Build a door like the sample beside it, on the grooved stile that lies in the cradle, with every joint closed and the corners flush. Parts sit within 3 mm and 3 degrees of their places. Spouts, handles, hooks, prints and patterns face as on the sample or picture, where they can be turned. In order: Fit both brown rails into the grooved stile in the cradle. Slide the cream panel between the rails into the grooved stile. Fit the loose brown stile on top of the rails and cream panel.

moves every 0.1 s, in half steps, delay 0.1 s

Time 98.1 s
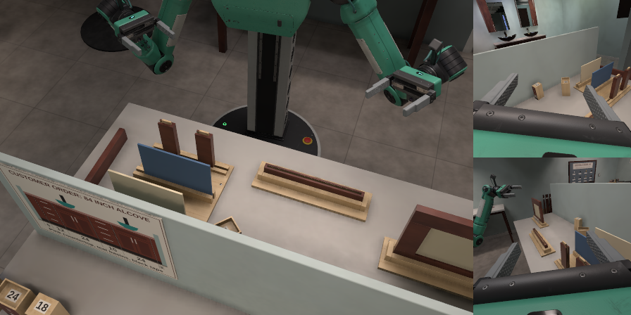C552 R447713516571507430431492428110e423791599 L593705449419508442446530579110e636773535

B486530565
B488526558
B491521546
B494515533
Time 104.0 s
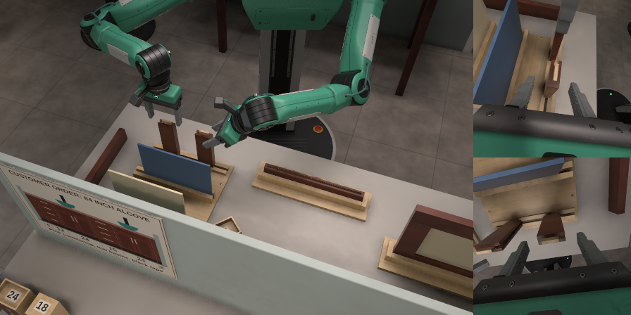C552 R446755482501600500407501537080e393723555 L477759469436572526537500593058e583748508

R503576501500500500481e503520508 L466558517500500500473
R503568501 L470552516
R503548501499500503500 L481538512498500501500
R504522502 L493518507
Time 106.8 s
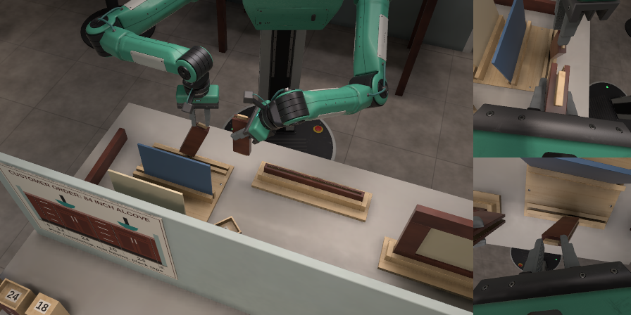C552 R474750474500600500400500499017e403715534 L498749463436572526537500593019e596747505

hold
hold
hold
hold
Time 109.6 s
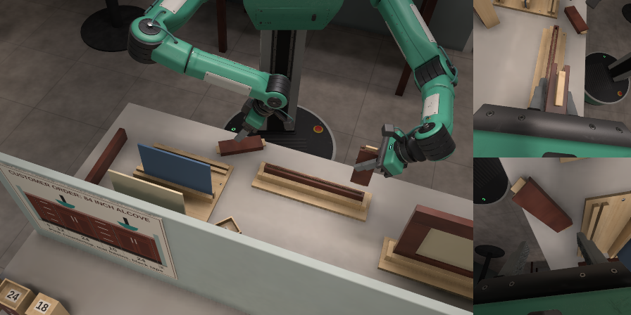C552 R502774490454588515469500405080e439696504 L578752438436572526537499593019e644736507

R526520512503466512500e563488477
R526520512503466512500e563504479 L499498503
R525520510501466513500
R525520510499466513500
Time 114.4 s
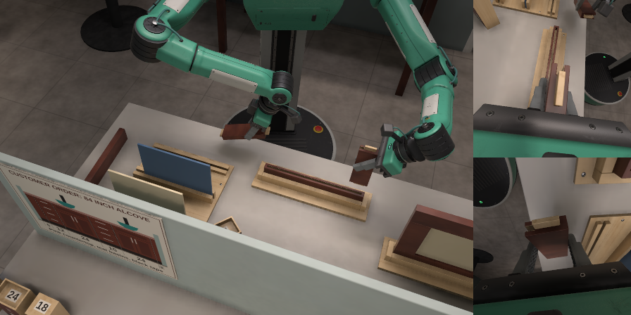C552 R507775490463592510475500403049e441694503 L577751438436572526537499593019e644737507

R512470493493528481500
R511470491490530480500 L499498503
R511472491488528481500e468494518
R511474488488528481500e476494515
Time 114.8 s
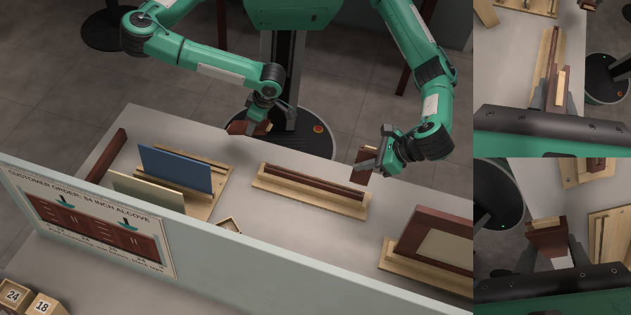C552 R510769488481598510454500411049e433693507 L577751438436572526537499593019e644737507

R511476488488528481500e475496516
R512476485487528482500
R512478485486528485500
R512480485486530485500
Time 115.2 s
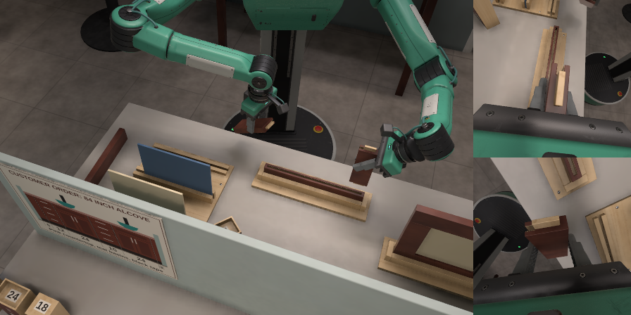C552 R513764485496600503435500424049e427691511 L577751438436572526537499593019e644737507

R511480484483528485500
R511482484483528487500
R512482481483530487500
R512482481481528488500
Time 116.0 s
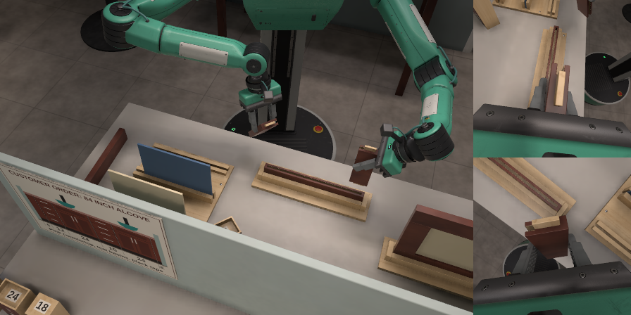C552 R518756476511596474409500459049e422691514 L577751438436572526537499593019e644737507

R509484480480530494500e517494489
R509484480481528496500
R508484479479530497500
R506486480477530498500
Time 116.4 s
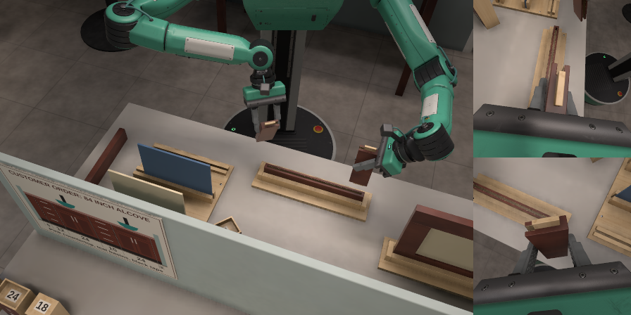C552 R520753471509590457402500481049e425690512 L577751438436572526537499593019e644737507

R506486480478528499500
R506486480478528499500
R506486480478530502500
R506486480478530502500
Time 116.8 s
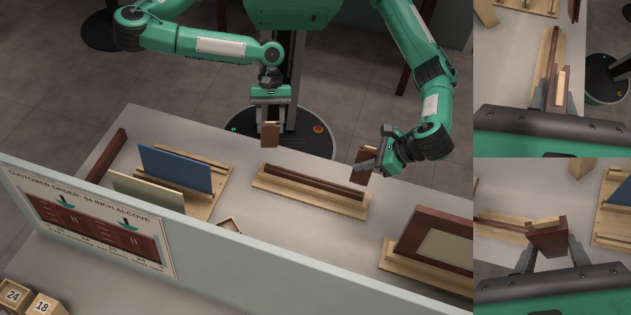C552 R522751466498581442400500503049e431691508 L577751438436572526537499593019e644737507

R505488482479528504500
R502488485482526505500e545496478
R503490486484524505500
R502490489486520504500
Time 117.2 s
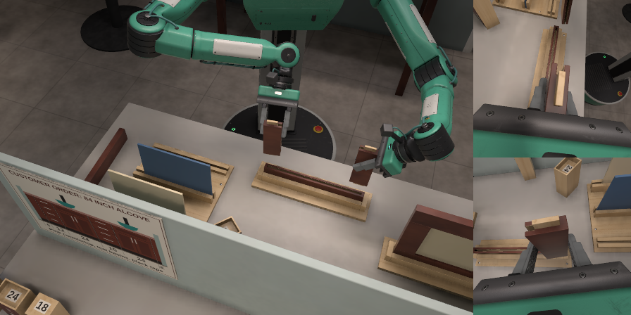C552 R523748461483571432403500525049e441690503 L577752438436572526537499593019e644737507

R502492492488516503500
R500498496492510503500
R498504501
R499504503
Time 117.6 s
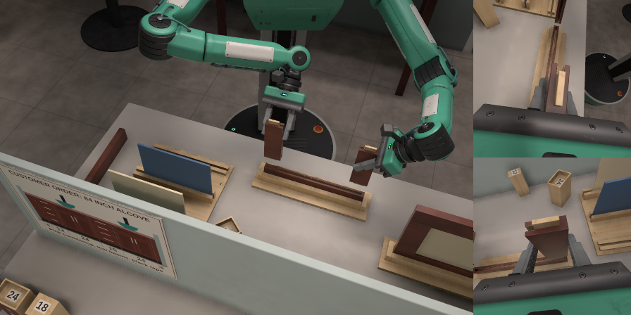C552 R524747458472564429407501537049e448691501 L577751438436572526537499593019e644737507

R499500503
hold
hold
R501516502 L499518503
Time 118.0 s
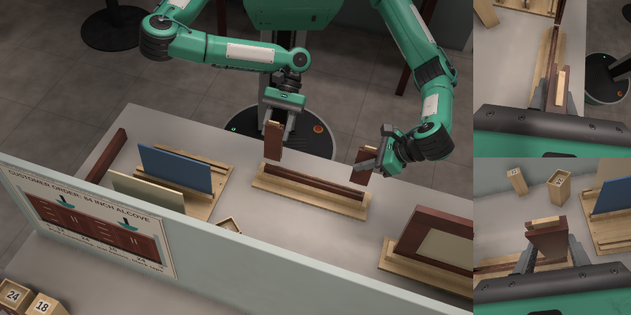C552 R524748458472564428407500537049e448691500 L577751438436572526537499593019e644737507

R502536503501500502500 L497536502499500498500
R502540503 L496540500
R502532503 L498534501
R500520504 L499522503
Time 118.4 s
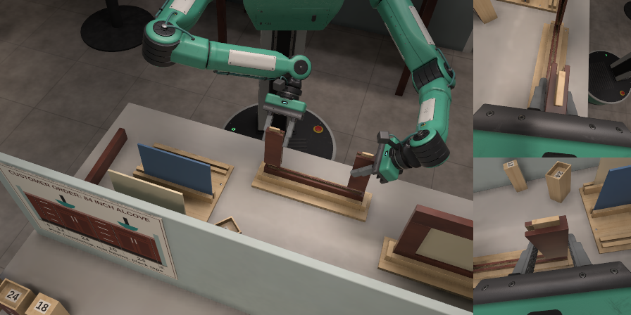C552 R524755458472564429407499537049e449695500 L577759438436573526537499593019e644739508

R499510503 L499510503
R498504504 L501504502
R496502505
L501498502
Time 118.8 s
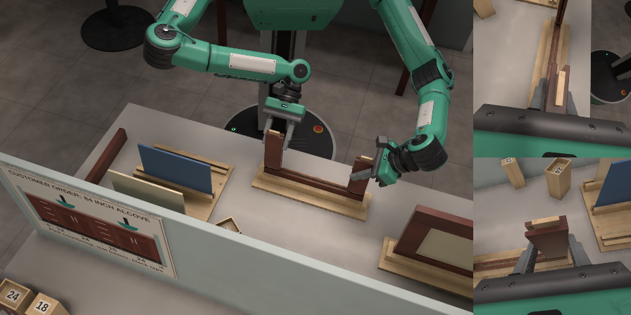C552 R524758459472564429407500537049e450697499 L577762438436573526537499593019e644741509

hold
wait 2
R498502501504500502500 L501500502
R498504501 L501502502
R497510499 L501508502
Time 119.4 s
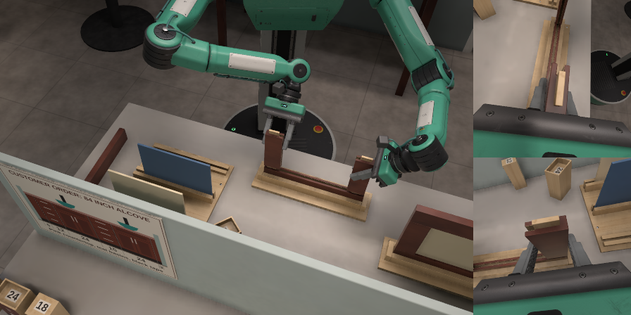C552 R524758459472564429407500536049e450697500 L577762438436572526537499593019e644741509

R497516499 L500514500499500498500
R497518499e503504498 L500520500
R498524497 L497526499
R497530495 L496534498
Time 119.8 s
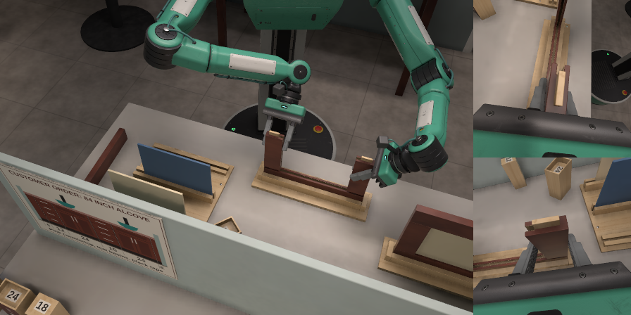C552 R524759459472564428407499536049e450698499 L577763438436572526538500593019e643741509

R496536490 L495538496
R496534490 L495536496
R497528492 L496530498
L494532499
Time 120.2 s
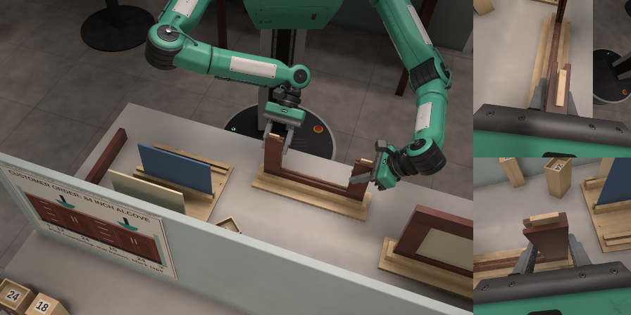C552 R524762458471563428407499536050e451700499 L577765437437573526538499593019e642741509

hold
R498518494506502498500
hold
hold
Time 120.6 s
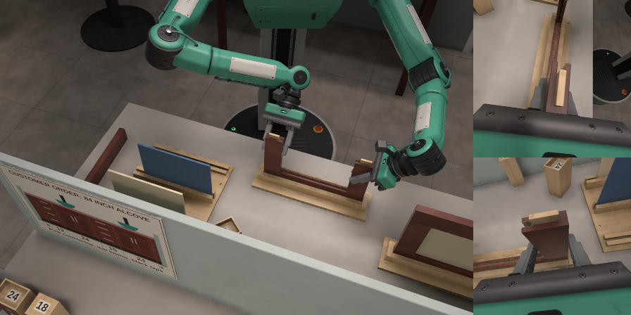C552 R524763458471564429407499537049e451700499 L577765437437573527538499593019e642741508

R499508498502500499500 L497516502
R498500501500500500517 L498502504498500501516
R498498501 L498498504
hold
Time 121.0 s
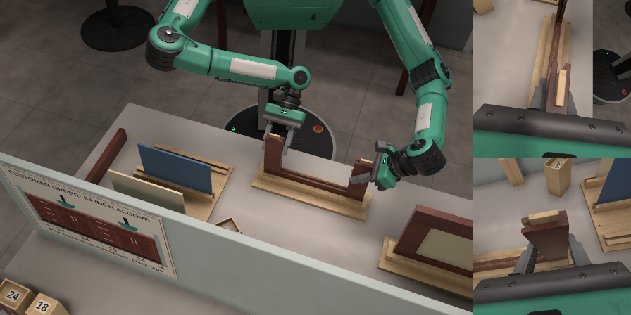C552 R524763458471564429407499537050e451700499 L577765437437573527538499593022e643741509

hold
R500494507 L498496508
R499496506 L500496504
R500492504500498500513 L503492501500502500540
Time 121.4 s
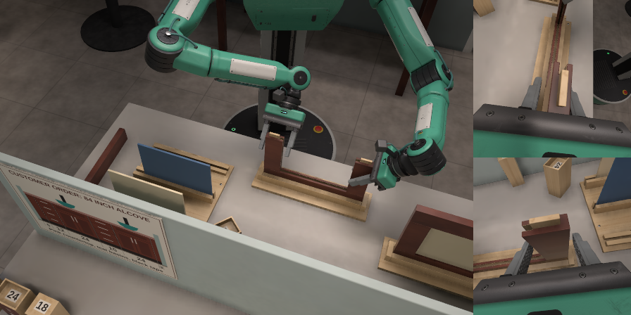C552 R524763458471564429407499537066e451700499 L577765437436572526538500593035e643741509

R499472503 L504472500500502500540
R499446503 L509446499500500500540
R499420503e493454504 L516418499500498500540
R496404500e488442507 L521406503501494502525
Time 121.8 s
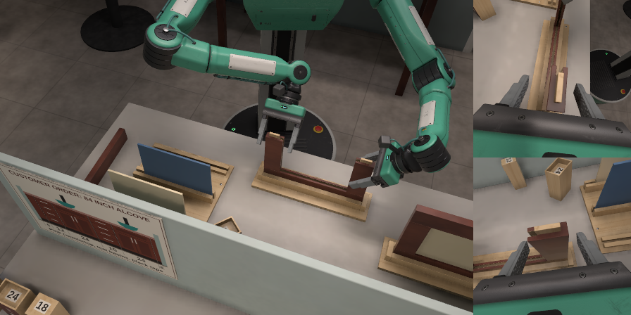C552 R524756458472564429407499536079e450696500 L578759437436572527538500592085e644738508

R480406494500492500500e462446519 L527414513504486510500
R461420487502482499465e431454534 L535432525506476517500
R442454482502472499500 L535456533507472522500
R430486478502466499500 L534472535505470523500
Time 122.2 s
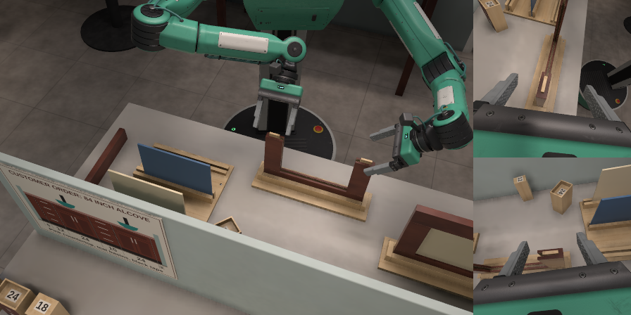C552 R520737456477565427404499529078e441684504 L585741439429567521528499596110e652736511

R423502475503464501500 L533480534503470524500e550548561
R421504476503462501500 L533482534502470522500
R424504477502462499500e405514581 L533484534501470523500
R425506479502462499500e418512580 L535484533501470523500
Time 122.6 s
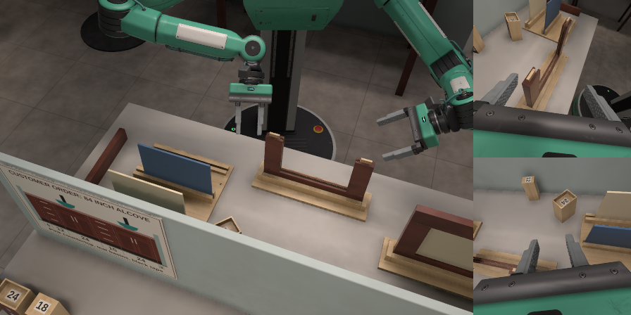C552 R504736450497567425400498503044e417685519 L592736446416554504505500600110e664745525

R425504479501462502500e432510576 L536484534499472524500
R425506479501464502500e445506570 L536484531498472523500
R425506479503464501500 L535486530497472521500
R425504479503462501500 L534486528494474520500
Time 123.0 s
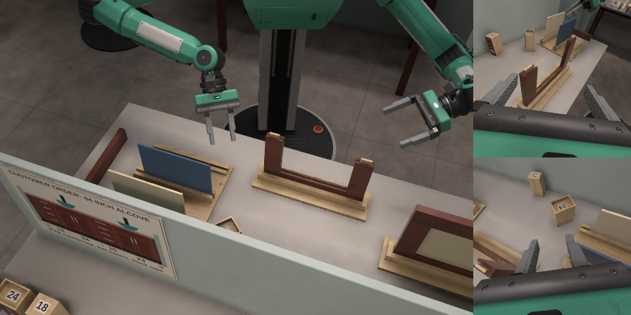C552 R487737445517568429403498474044e401687536 L600732453409538483482500598110e674752542

R426504480503462501500 L527488523495480518500
R423506480501462502500 L519490519498486511500
R423504480499462503500 L508494509499492506500
R424506481501462502500
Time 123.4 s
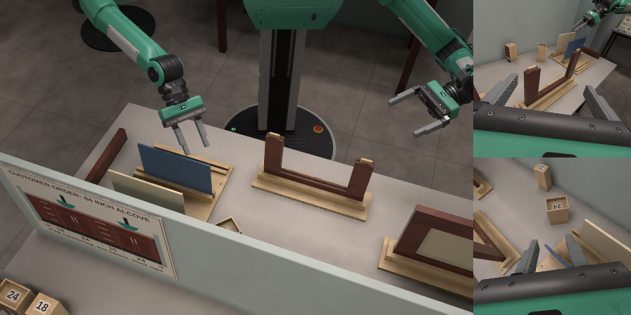C552 R470739440536569438415498448044e393688548 L606730458409526467466500594110e679757556

R426508483501462502500
R426510483501462502500 L501500502
R424512484501462502500
R426514483499462503500
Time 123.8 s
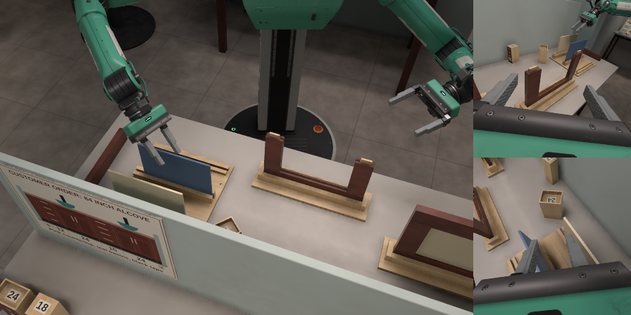C552 R453741435551571451433498426044e392694550 L606730458409525466465500594110e679757557

R426518483500462504500
R431520484500466504500
R446516489499474503500
R461510494498482501500
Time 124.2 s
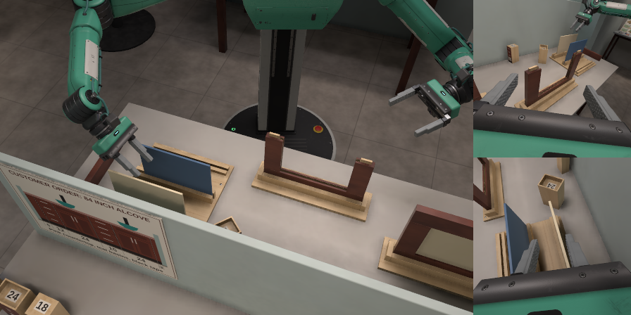C552 R436745430561572468455498410044e396699542 L606730458409525466465500594110e679757557

R480504498498490501500
hold
hold
hold
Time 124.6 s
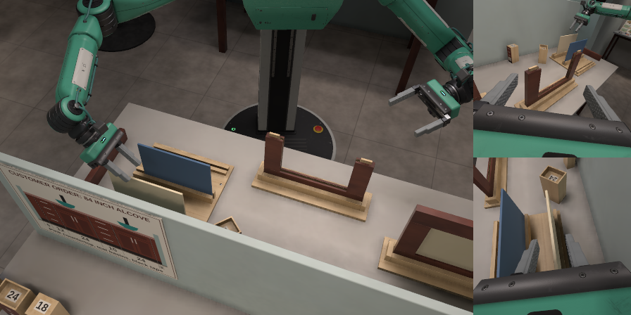C552 R431747429564572473464498407044e399700538 L606730458409525466465500594110e680757557

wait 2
R503496501 L503500501
hold
L502498503
hold
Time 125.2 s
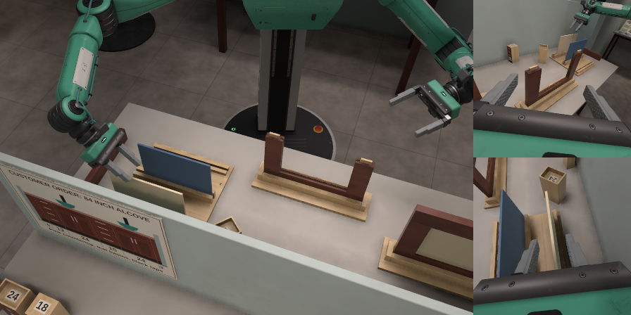C552 R431746429564572473463497407044e399700538 L607730458409525466465500594110e679757557

hold
R511514498e508498486
R520534494e512506481
R528546492e514520477
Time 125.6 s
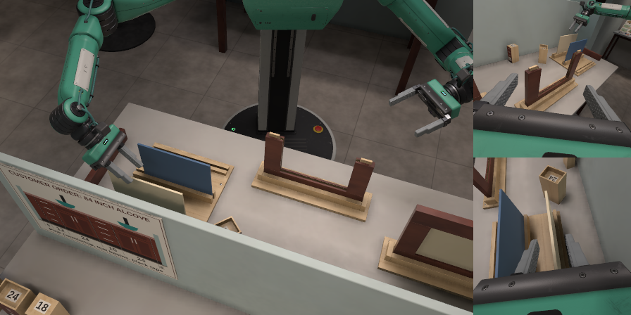C552 R433749429564572473464497407044e399700537 L607730458409525466465500594110e680757557

R531550490500500500472
R526542493
R518528495
R509514499
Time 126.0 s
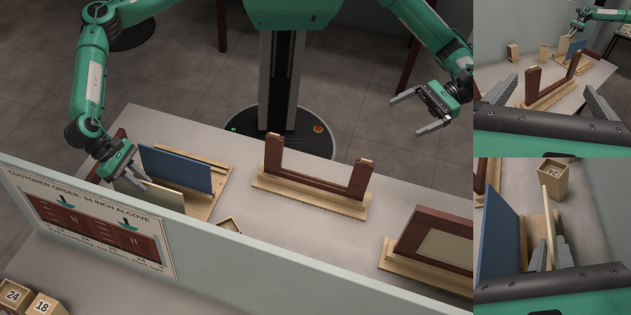C552 R438759426564572473464498407016e402704534 L607730458409525466465500594110e680757557

hold
hold
R501498502500500500484
hold
hold
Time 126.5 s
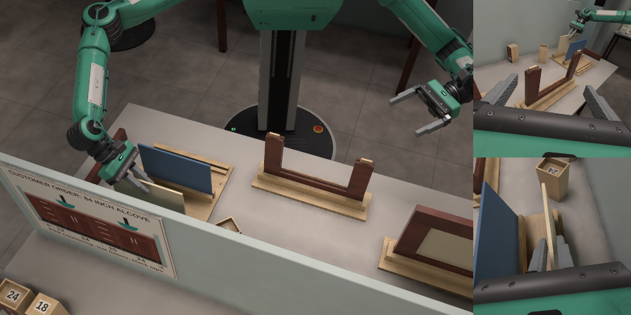C552 R439761426564572473464498407016e402705534 L607730458409525466465500594110e680757557

R502498503
hold
hold
hold
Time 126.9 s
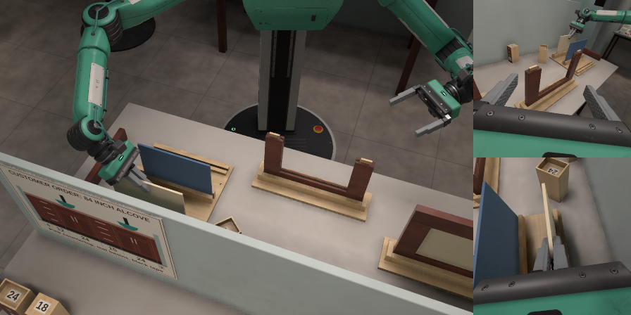C552 R439761426564572473463497407005e402705534 L607730458409525466465500594110e680757557

hold
hold
R502498503
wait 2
R502472503
R502442503
R503412505
R506396506
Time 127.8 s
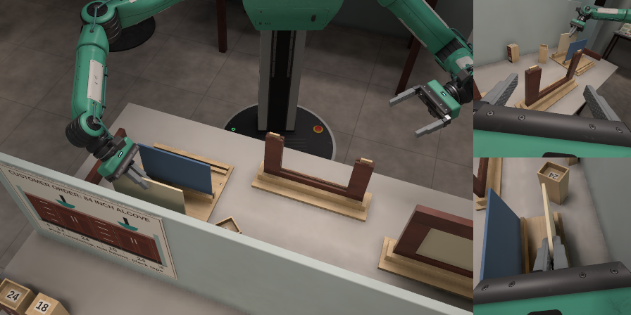C552 R440755426564573473464498407005e401703534 L607730458409525466465500594110e680757557

R515390505500500500500e502456496
R525394506e506454494 Le495502496
R540400508
R554406511
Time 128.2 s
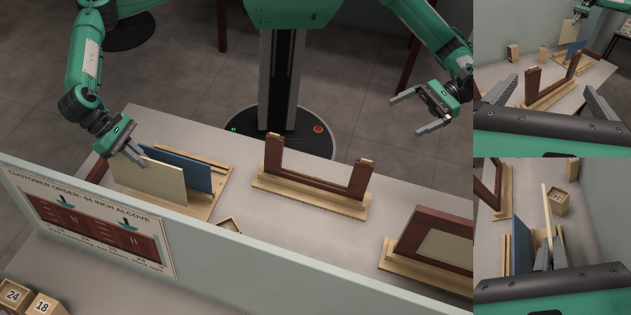C552 R442732427563573473463498407005e401693535 L607730458409525466465501594110e679757557

R568416514 L501496502
R581426515
R591444516
R599456518502500499500e516474485
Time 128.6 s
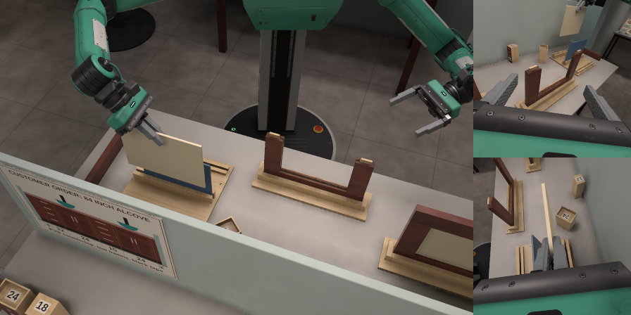C552 R457714429563573473463498407005e402686535 L607730458409525466465500594110e679758557

R602468519e520472480
R604476519
R604484519
R604486519
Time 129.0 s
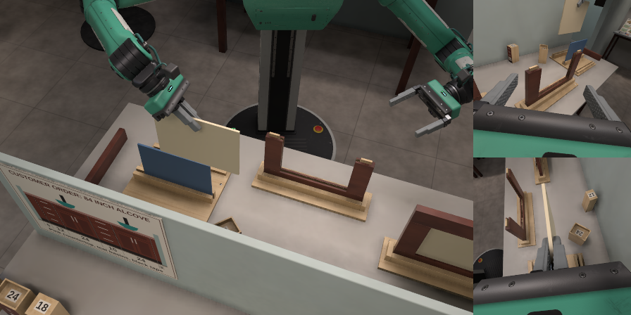C552 R480707433563573474463498407005e405680532 L607730458409525466465500594110e679758557

R604486519
R604486519e538474467
R607486520e542472466
R605486521e548474463
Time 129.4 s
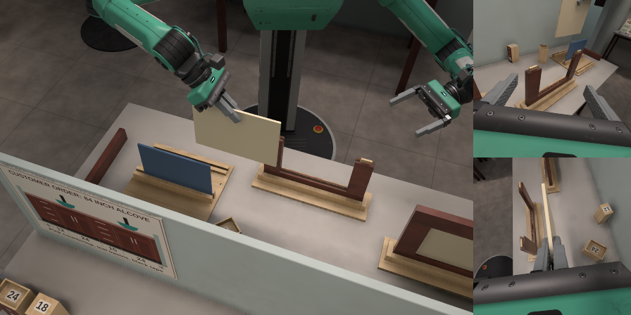C552 R503704437563573474463498407005e412676526 L607730458409525466465500594110e679757557

R603486520e550476464
R604486519e556474462
R604488519502500499500e561476462
R603486520e563474465
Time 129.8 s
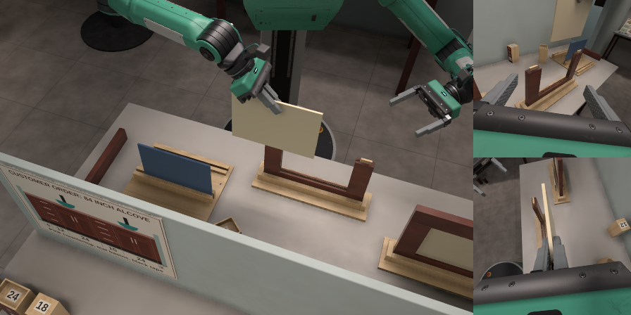C552 R527702441563573474463498407005e423669519 L607730458409525466465500594110e679758557

R600486520e567474467
R593486517e565476471
R575488514
R550492511
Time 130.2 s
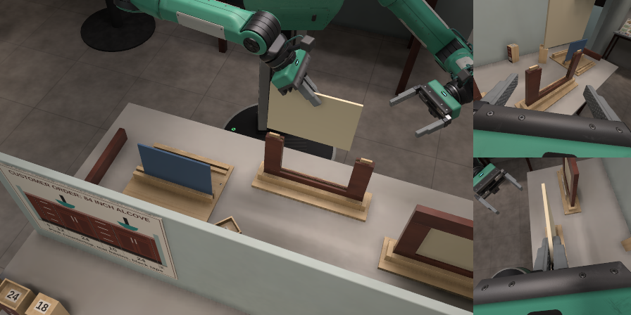C552 R550700445563573474463499407005e437663512 L607730458409525466465500594110e679758557

R521498508
R502502503
R497502502
hold
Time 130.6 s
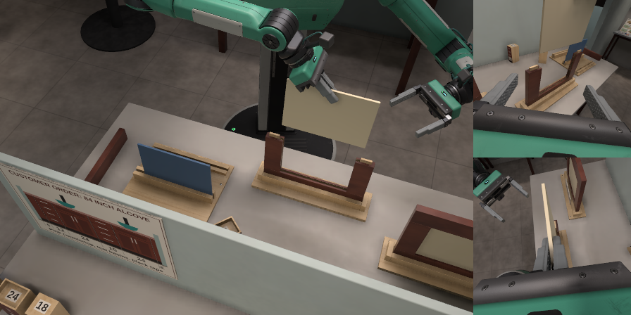C552 R557700446564573474463499407005e442661510 L607730458409525466465500594110e679757557

hold
hold
R498498504
hold
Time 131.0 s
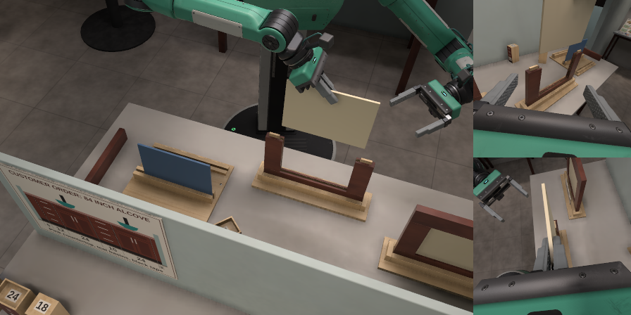C552 R557700446564573474463499407005e442662510 L607730458409525466465500594110e679758557

R495498503
R493498504
R493498504
hold
hold
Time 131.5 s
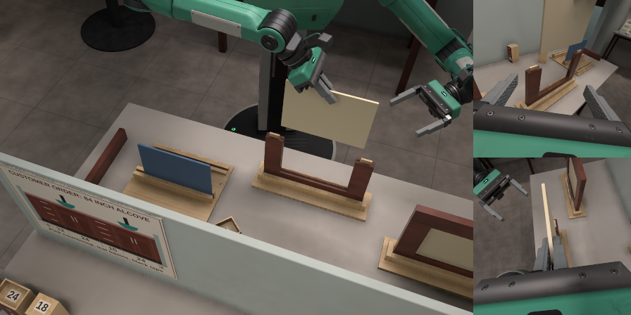C552 R556700446564573474463499407005e441662510 L607730458409525466465500594110e679757557

R495516503498500494500
R488534503496500490500
R485540502495500489500
R488532503496500490500
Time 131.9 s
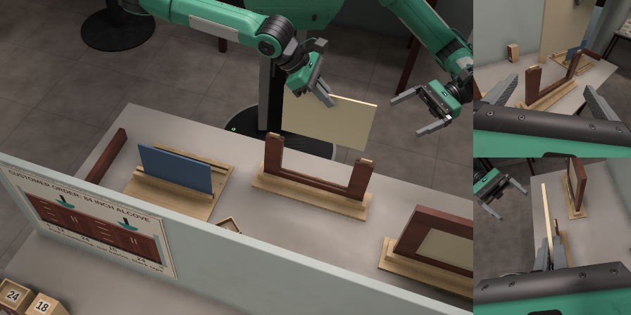C552 R555704446566570473463499407005e439665510 L607730458409525466465500594110e679758557

R490526506
R494518506
R499514503500500504500
R504512500503500508500
